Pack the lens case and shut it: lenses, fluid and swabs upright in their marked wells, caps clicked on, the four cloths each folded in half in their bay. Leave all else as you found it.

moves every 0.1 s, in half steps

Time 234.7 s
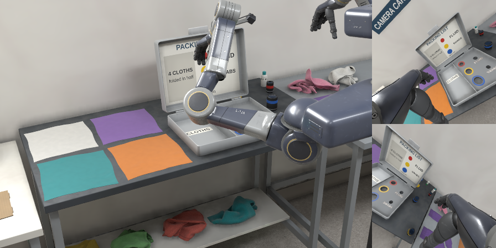C527 R623632688500600500457500590096t515488623i521606624m504606625r487607622l472604602e679643653 L520644638500600500543500410096t515512623i521394624m504394625r487393622l472396602e507647564

R501498498 L501498498
hold
Ri501500500r500489501l500498501
Ri502500500m501500500r500458494l502476507
Rm502500500r502436467l506446496
Rm502500500r503447447l507438468
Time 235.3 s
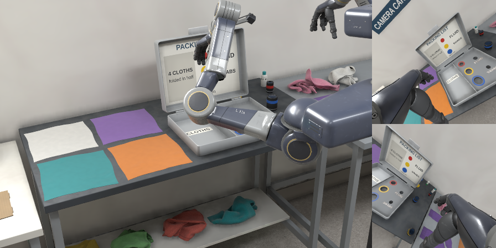C527 R623632688500600500457500590096t515488623i523605624m505606625r488565615l474579609e679643653 L520644638500600500543500410096t515512623i521394624m504394625r487393622l472396602e507647564

Ri501500500r502475452l504460454
hold
Rl501500485
R502500496m500499500r500500498l501500497
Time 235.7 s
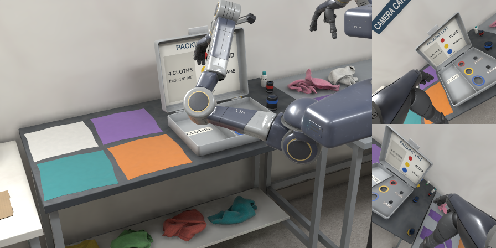C527 R623632688500600500457500590096t515488623i524605624m506606625r490540567l478539564e679643653 L520644638500600500543500410096t515512623i521394624m504394625r487393622l472396602e507647564

R503508499t500501500l501500498e509504499 L500504489
R506518500i500499500l500500497e522506499 L498512480
R508532501t500502501m500499500l501500498e531514498 L494520467e485516470
R509544504t500502501i500498501m500497500l500500498e538520499 L493528456e482518451
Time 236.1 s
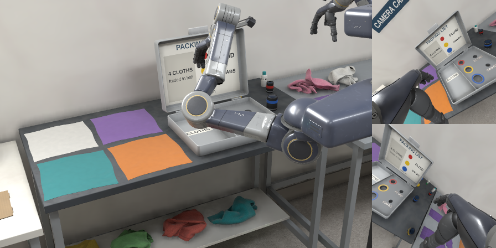C527 R624636688500600500457500590096t515489623i524604624m506605625r490540567l479539561e683645652 L519647634500600500543500410096t515512623i521394624m504394625r487393622l472396602e505649560

R508552506t500502501e544522495 L490534448e479522441
R510556507t500503501i500497501m500499500e550520491 L487536443e480518429
R510560507t500504501i500497501m500499500r500500499e551516487 L488538441e483510417
R510562507t500512503i500494502m500495501r500501498l501500498e547518487 L491538440e491504409
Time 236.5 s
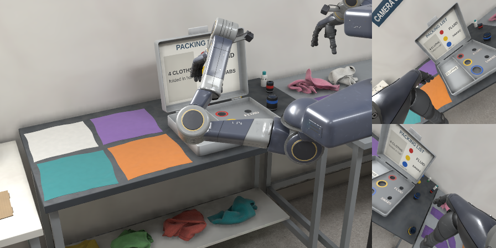C527 R626649690500600500457500590096t515492624i524602626m506603625r490540566l478539560e694649650 L517655622500600500543500410096t515512623i521394624m504394625r487393622l472396602e501653544

R512562507t500503501i500499500m500498500r500500499l501500500e534530492 L491538440e496514418
R512560507t500513502i500494501m500493500r500501498l501501498e523542497 L488538441e498532432
R511560509t500497499i500501499m500498500r500500501l500500501e519546497 L487538443
R511560509t500505501i500498501m500495500r500500501l500501500e517546496 L487540443
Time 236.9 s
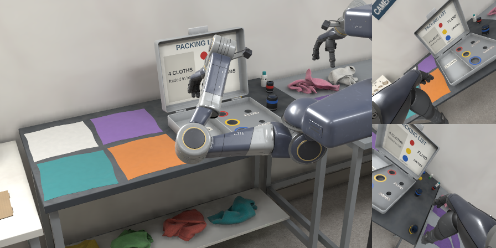C527 R628663692500600500457500590080t515503627i524597627m506597626r490540565l479539558e701657649 L514664609500600500543500410096t515512623i521394624m504394625r487393622l472396602e501659527

R512560507t500516500i500492501m500490500r500500498l500500498e520542493 L488538441
R511562505t500498500i500500499m500498500r500500501l500500501 L488538441e516532426
R512560507t500507500i500496500m500495500r500500499l500500499 L488538441e522526422
R512558507t500487497i500505498m500503500r500500502l500500502 L488536441e525534435
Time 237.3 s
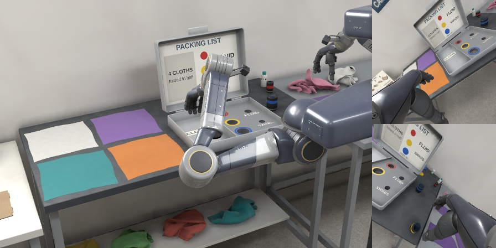C527 R630677694500600500457500590074t515505627i524595626m506592626r490540565l478539559e705666647 L511673596500600500543500410096t515512623i521394624m504394625r487393622l472396602e504667511

R512562507i500499499 L488538441e529548443
R509562508t500492498m500501500 L488540441e533552447
R511560509t500500499i500497500 L487540443e537552448
R512560507t500507501m500496500r500500499l501500499 L487538443
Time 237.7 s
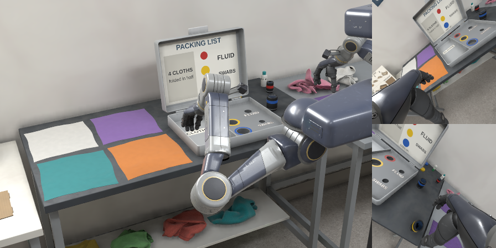C527 R633691697500600500457500590079t515499625i524593625m506593626r490540566l478539560e708675644 L508682583500600500543500410096t515512623i521394624m504394625r487393622l472396602e512678498

R510554507t501520501i500491501m500489499r500500497l501500498 L490534446
R508546506t500503500i500498500m500498499r500500499l501500500 L492530453
R507538505t500510499i500494500m500495499r500500499l500500499 L494524463
R506526502t499492498i500503499m500505500r500500502l500500501 L496516474
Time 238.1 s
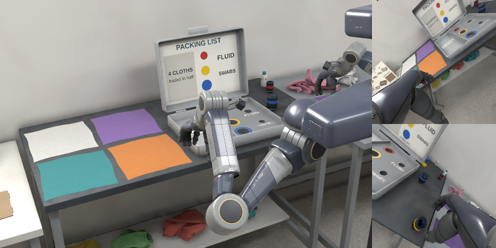C527 R634702698500600500457500590063t515509625i524588626m506587625r490540565l479539559e709683641 L506689573500600500543500410096t515512623i521394624m504394625r487393622l472396602e521688491

R504514502t500494499 L497508486
R503504499 L500502494
Ri500501500
hold
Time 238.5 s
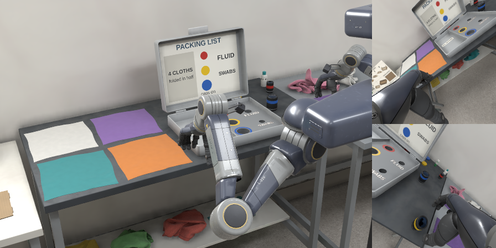C527 R635704698500600500457500590072t515504624i524590625m506590625r490540566l479539559e710684641 L506690571500600500543500410096t515512623i521394624m504394625r487393622l472396602e522690490

hold
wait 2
R503496499 L502498496
hold
hold
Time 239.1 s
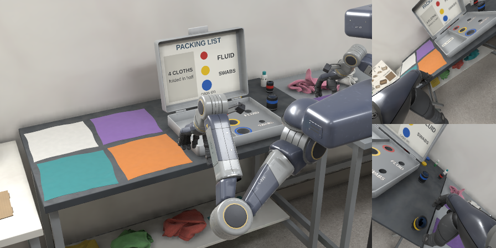C527 R635703698500600500457500590072t515504624i524590625m506590625r490540566l479539559e710684641 L506690571500600500543500410096t515512623i521394624m504394625r487393622l472396602e523690490

R502502496t500501500i500499500m500499500 L503498499
R502510496
R501518498t500503500i500497500m500497500
R501528498t500508500i500497500m500497500r500500499
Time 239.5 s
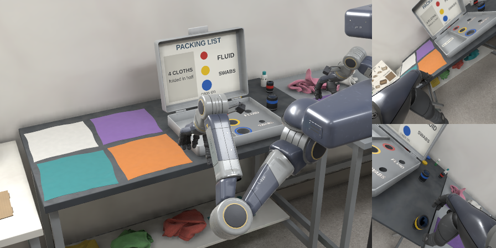C527 R635706698500600500457500590068t515505624i523588625m506588625r490540566l479539559e710685640 L506690571500600500543500410096t515512623i521394624m504394625r487393622l472396602e522690490

R501538498502500501500t500504500i500497500m500497500r500500499e505518489
R501544498t500508500i500496500m500496500
R499546497t501518499i500490500m500490499r500500497l500500497
R501542498t500503500i500499500m500499500r500500501l500499500
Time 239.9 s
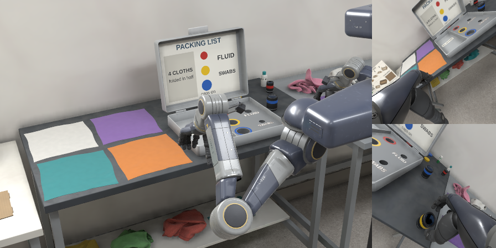C527 R634716698500600500457500590048t516519624i523581625m506581625r490540564l479539558e710690637 L506690571500600500543500410096t515512623i521394624m504394625r487393622l472396602e522689490

R501534498t500508499i500494500m500495500r500500498l500500498
R501524498t499491500i500502500m500502501r500500502l500500502
R501516498
R501508498
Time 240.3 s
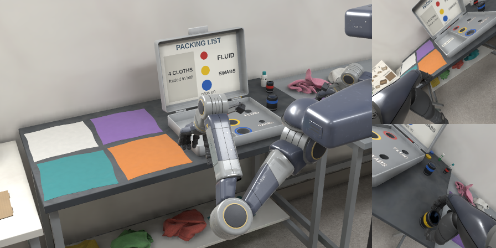C527 R634722698500600500457500590054t515513624i523582625m506582625r490540566l478539559e710694635 L506690571500600500543500410096t515512623i521394624m504394625r487393622l472396602e522689490

hold
hold
Rt500506500i500496500m500496500
Rt500513500i500488500m500488500
Rt500513500i500488500m500488500
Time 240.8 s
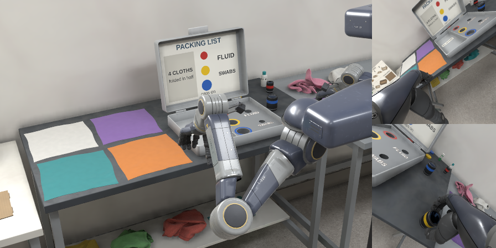C527 R634722698500600500457500590041t515519624i524575626m506575626r490540566l478539560e710694635 L506690571500600500543500410096t515512623i521394624m504394625r487393622l472396602e522690490

Rt500501500i500499500m500499500
Rt501505499i500498499m500499499r500500499l501500499
Rt501514497i499494499m500495498r500500497l501500497
Rt502522495i499488498m500489497
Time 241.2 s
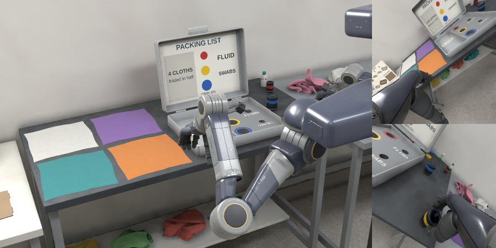C527 R634722698500600500457500590035t515523624i524573625m506572625r490540564l479539558e710694635 L506690571500600500543500410096t515512623i521394624m504394625r487393622l472396602e522689490

Rr500500497
Rt502520495i499488497m500490497r500500497l501500498
Rl501500498
Rr500500497l500500498
Ri499489498r500500497l500500498
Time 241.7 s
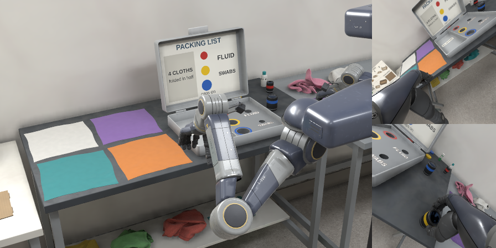C527 R634722698500600500457500590034t515523624i524572625m506571625r490540560l479539555e710694635 L506690571500600500543500410096t515512623i521394624m504394625r487393622l472396602e522689490

hold
Rr500501497l500501498 L501498498
R501492498e502488501 L501492498e501490498
R501478498e502474501 L501478498e501478498
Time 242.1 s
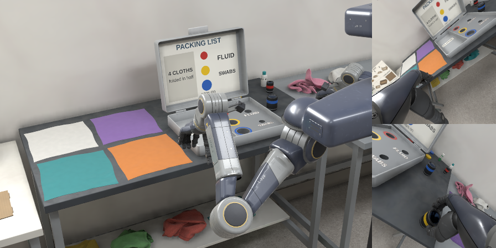C527 R634720698500600500457500590034t515523624i524572625m506571625r490541557l479540552e710693635 L506688571500600500543500410096t515512623i521394624m504394625r487393622l472396602e522689490

R503462499r499501499l500501499e500462500 L501464498e500466500
R503452499e499456502 L501454498e497456501
R501444498e498452504 L501444498e493448501
R501446498r500502499l500501499e498452504 L503448499e495450502
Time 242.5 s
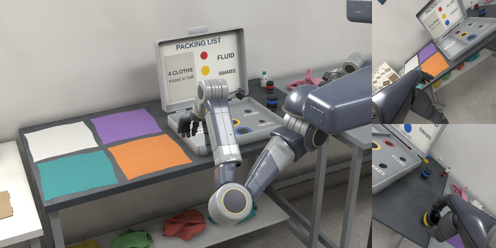C527 R634709698500600501457499590034t515523624i524572625m506571625r490541557l478541552e711684636 L506677571500600500543500410096t515512623i521394624m504394625r487393622l472396602e522679490

R501452498e499454502 L503454499e500456500
R501456498e499456502 L501456498e500458500
R501456498e499458502 L502456496e500458500
R501458498e499460502 L502458496e500460500
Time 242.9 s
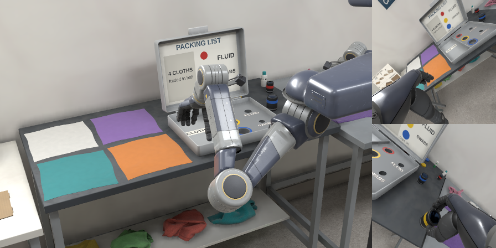C527 R634700698500600500457500590034t515523624i524572625m506571625r490543556l478542551e710674636 L506668571500600500543500410096t515512623i521394624m504394625r487393622l472396602e522669490

R501460498e500460500 L501460498e500462500
R503460499e500460500 L501460498e502462501
R503466499e499462497 L503468499e504466500
R501478498e499474497 L503480499e505478498
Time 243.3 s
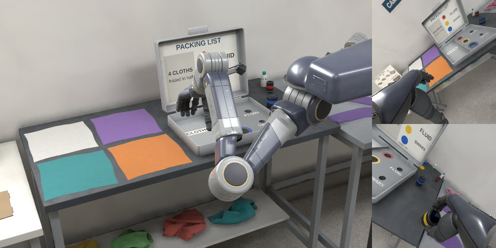C527 R634692698500600500457500590034t515523624i524572625m506571625r490543556l478542551e711665635 L506660571500600500543500410096t515512623i521394624m504394625r487393622l472396602e522660490

L501492498
hold
hold
hold
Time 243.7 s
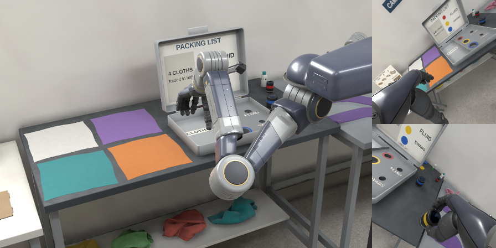C527 R634692698500600500457500590034t515523624i524572625m506571625r490543556l478542551e710664635 L506660571500600500543500410096t515512623i521394624m504394625r487393622l472396602e523659489

hold
B501500500
B506500500
B515500500
B524500500
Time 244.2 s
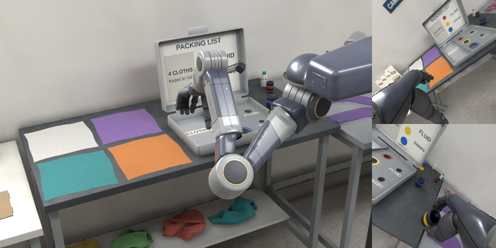C527 R634691700500600501457499590034t515523624i524572625m506571625r490543556l478542551e709664638 L505659573500600500543500410096t515512623i521394624m504394625r487393622l472396602e521659492

L498502506500500500500 B532500500
B539500500
B545500500
L502498501 B549500501
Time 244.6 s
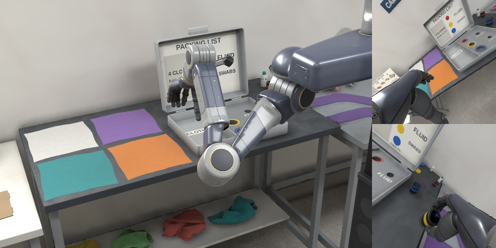C527 R626692716500600501457499590034t515523624i524572625m506571625r490543556l478542551e702664653 L497660589500600500543500410096t515512623i521394624m504394625r487393622l472396602e514660507

B553500501
B555500500
B557500500
B557500500
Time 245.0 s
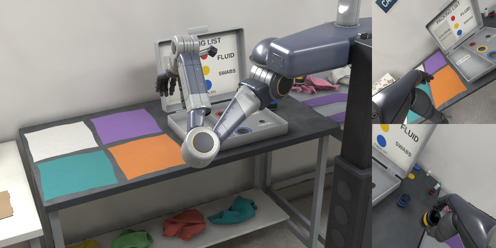C527 R615692738500600500457500590034t515523624i524572625m506571625r490543556l478542551e691664675 L487660611500600500543500410096t515512623i521394624m504394625r487393622l472396602e504659529

B555500500
B552500500
L502498494 B548500501
B543500501
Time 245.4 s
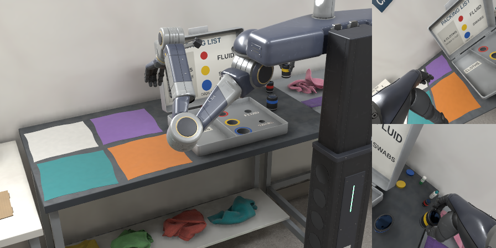C527 R605692760500600500457500590034t515523624i524572625m506571625r490543556l478542551e681664697 L476660633500600500543500410096t515512623i521394624m504394625r487393622l472396602e494659550

B537500500
B530500500
B522500500
B514500500
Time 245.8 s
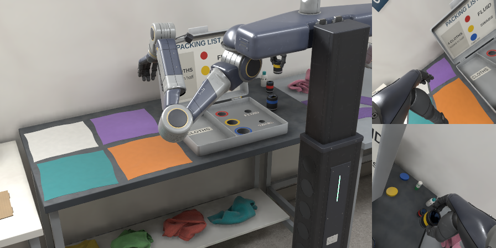C527 R599692772500600500457500590034t515523624i524572625m506571625r490543556l478542551e675664709 L470660645500600500543500410096t515512623i521394624m504394625r487393622l472396602e488660563

hold
hold
hold
hold
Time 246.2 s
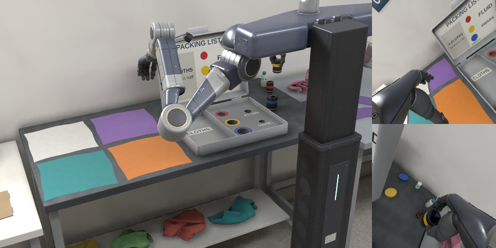C527 R599691773500600501457499590034t515523624i524572625m506571625r490543556l478542551e675664710 L470659645500600500543500410096t515512623i521394624m504394625r487393622l472396602e488660564

hold
hold
hold
Rt503521495i498489498m500491498
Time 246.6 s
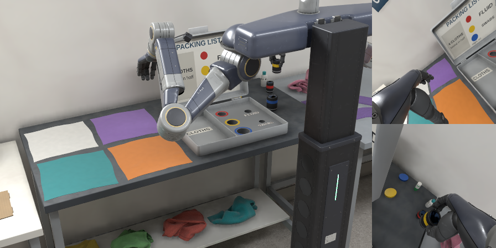C527 R598692773500600500457500590034t515523624i524572625m506571625r490543556l478542551e674664711 L470660646500600500543500410096t515512623i521394624m504394625r487393622l472396602e487659564

hold
hold
R499498482500498500500
R495500465500494500500
